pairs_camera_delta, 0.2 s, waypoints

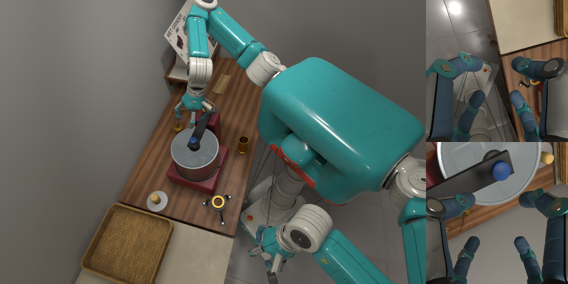R -82 -92 856, -20 60 78, -98 -6 -20, 65, tips 0 -39 123, 39 0 123, 0 39 123, -40 0 123. L 138 293 616, -24 58 77, -93 10 -36, 46, tips 0 30 123, 30 0 123, 0 -30 123, -30 0 123. Base. Camera 1885, -5 -52 -85

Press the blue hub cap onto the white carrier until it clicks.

done
